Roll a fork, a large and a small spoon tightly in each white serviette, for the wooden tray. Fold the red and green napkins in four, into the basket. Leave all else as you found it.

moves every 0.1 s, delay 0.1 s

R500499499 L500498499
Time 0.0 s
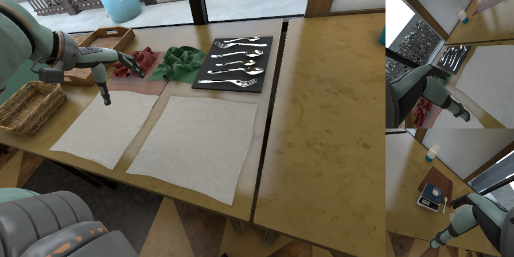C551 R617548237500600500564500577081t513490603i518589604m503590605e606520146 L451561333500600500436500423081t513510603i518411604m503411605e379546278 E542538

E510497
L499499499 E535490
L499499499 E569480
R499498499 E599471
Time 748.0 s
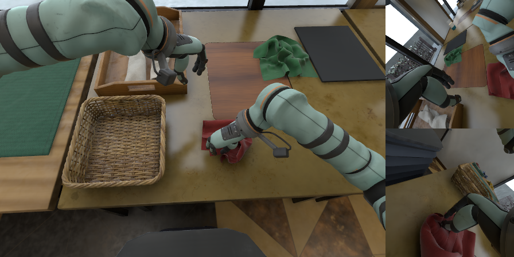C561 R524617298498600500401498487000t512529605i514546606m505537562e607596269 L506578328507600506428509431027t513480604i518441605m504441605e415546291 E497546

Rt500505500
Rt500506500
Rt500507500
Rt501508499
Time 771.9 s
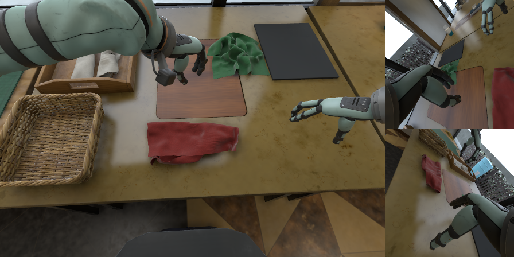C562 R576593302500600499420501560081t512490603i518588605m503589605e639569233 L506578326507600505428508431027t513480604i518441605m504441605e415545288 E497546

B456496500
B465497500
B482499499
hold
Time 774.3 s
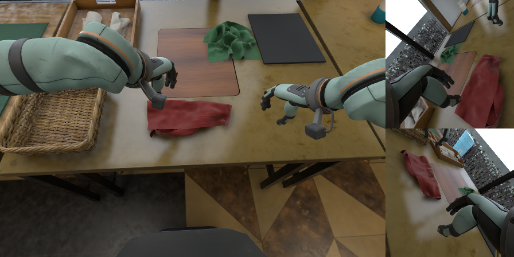C561 R553597317501600500454501589035t513516605i517563605m503563605e628572264 L489589324502600506463506407028t513480604i518440605m504440605e405548285 E497546

R474502514501514500500t500499500i500499500m500499500e473512533 L481511495499486501500
R478505510500513500500t500503499i500497499m500497499 L486513495499488500500
R482508506500511501500t500501500i500499500m500498500 L490514495499489500500
R484509504501509501500t500503500i500497500m500499500 L492514495499490501500
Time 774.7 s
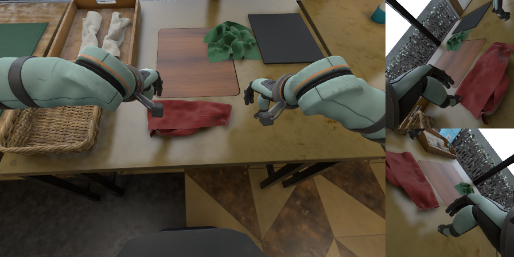C561 R544600321500600500472500596029t513518604i517559605m503561605e618577275 L482595322501600505482505402028t513480604i518440605m504440605e403550284 E497546

R485509504501509500500t501508499i500495499m500498500 L493514495499490501500
R485510504500509500500t500501500i500499500m500499500 L493514496499490500500
R484510504500509500500t500499500i500502500 L493514496499490500500
R484509504500509500500 L493514496500490500500
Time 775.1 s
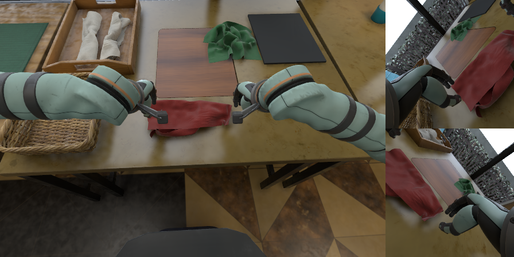C561 R537605324500600500486500599025t513521604i517558605m503560605e609581281 L479602321500600503497503400028t513480604i518440605m504440605e404553284 E497546

R486508504500508500500 L493513496500491500500
R492505502500505500500 L496507497499494500500
hold
hold
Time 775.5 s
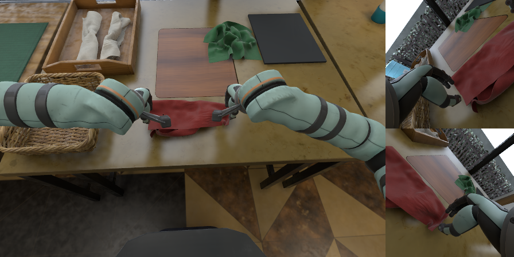C561 R533607325500600500494500600028t513520604i517560605m503560605e604583283 L477606320500600502507502400028t513480604i518440605m504440605e405555284 E497546

hold
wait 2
R501499499 L501499499
hold
hold
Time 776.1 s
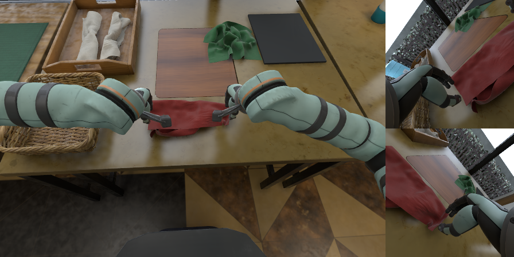C561 R533608325500600500494500600028t513520604i517560605m503560605e604584283 L477606320500600502506502400028t513480604i518440605m504440605e405555284 E497546

hold
R499500503501501500500 L499500507t500498500i500502500
R498501508501502500500t500505500i500497500m500498500 L499502514t500493499i500505499m500502500
R497501509500502500500t500501500i500499500 L499503516t500498500i500502500m500501500
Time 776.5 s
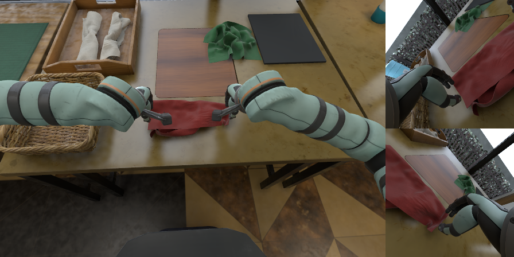C561 R533608327500600500495500600026t513520604i517559605m503559605e603584283 L477607323500600502507502400025t513478604i518442605m504441605e405556284 E497546

R497502509500502500500t500502500i500499500m500499500 L499503517501500500500t500502500i500499500
R497502509500502500500t500507498i500495499m500497499 L499503516
R498501508500502500500t500501500i500499500m500499500 L500503516
R498501508501502500500t500505499i500497499m500498499 L500503516
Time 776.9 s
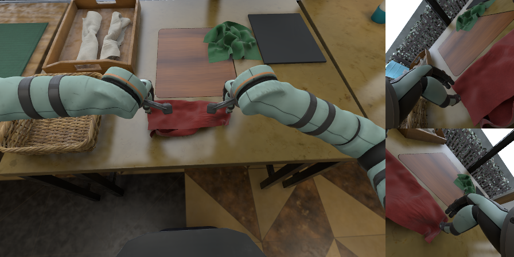C561 R532610331500600500498500600018t513525603i517556605m503557605e601584284 L477609331500600503506503400026t513480604i518441605m504442605e407558285 E497546

R497501508501502500500t500496501i500502501m500501501 L499503515
R498500505500502500500 L499501509
hold
hold
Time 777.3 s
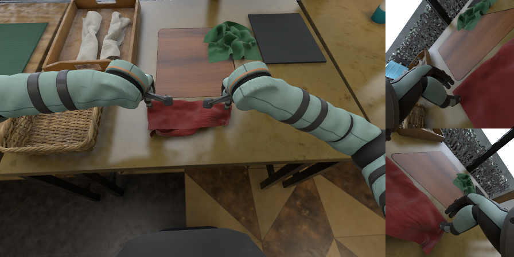C561 R531610334500600500501500600023t513522604i517558606m503558606e599585285 L476610335500600503507503400027t513480604i518441605m504442605e407558285 E497546

hold
R501502498500501500500 L500502498500500501500
R501505498500502500500 L500506497
R500506498500502500500 L500507496
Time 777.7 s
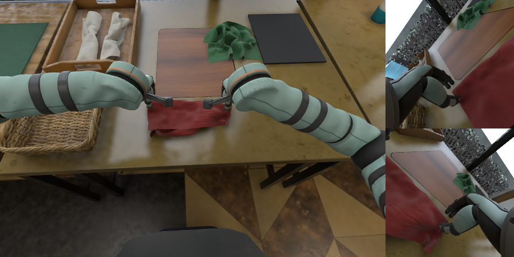C561 R531612333500600500502500600023t513522604i517558606m503558606e599585285 L476612335499600503506503400027t513480604i518441605m504442605e408559285 E497546

R500506497501502500500 L500505496
R500505498 L500504497
R500503498 L500504498
R500503499 L500504499
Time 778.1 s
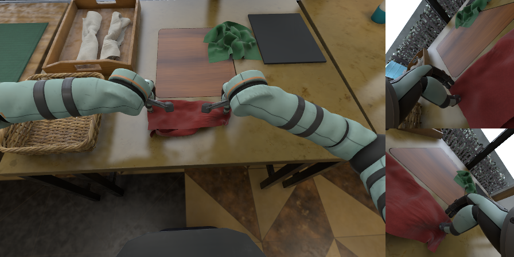C561 R531615333500600501504499600023t513522604i517558606m503558606e599587284 L476615334499600503506503400027t513480604i518441605m504442605e408561285 E497546

R500503499 L500503499
R500503499 L500503499
R500502499 L500503499
hold
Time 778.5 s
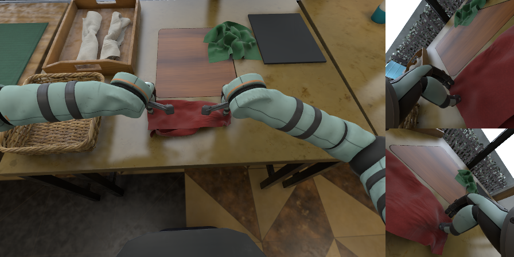C561 R531617333500600501504499600023t513522604i517558606m503558606e599588283 L476617334499600503506503400026t513480604i518441605m504442605e408562284 E497546

hold
hold
Lt500497500i500502500
Lt500493499i499505499m500502500
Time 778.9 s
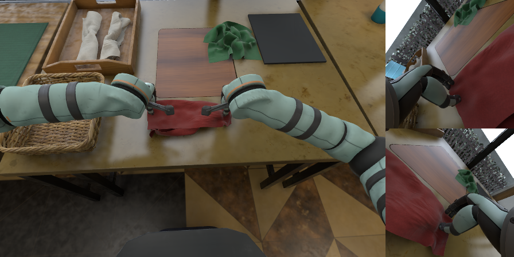C561 R531617333500600501504499600023t513522604i517558606m503558606e599588283 L476617334499600503506503400026t513480604i518441605m504442605e408563284 E497546

Lt501489498i499508498m500504499
R500500499 L500499499t500492498
R500501499 L500500499t500497500i500502500m500502500
R500501499 L500500499t500502501i500499501
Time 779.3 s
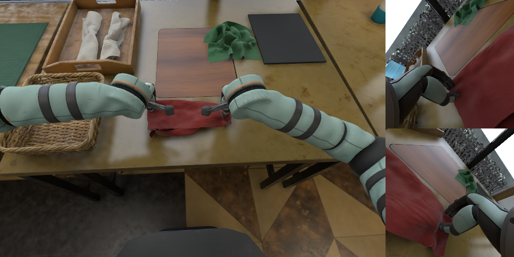C561 R531617333500600501504499600023t513522604i517558606m503558606e599588283 L476617334499600503506503400012t513471602i517449604m504445604e408563284 E497546

L500500499
L500500499t500503501
R500500499
hold
Lt499503501i501499501
Rt500502501i500496500m500496500 Lt500502500i501500500m500501500
Rt500504501i500494500m500494500 Lt500497500i500503500m500502500
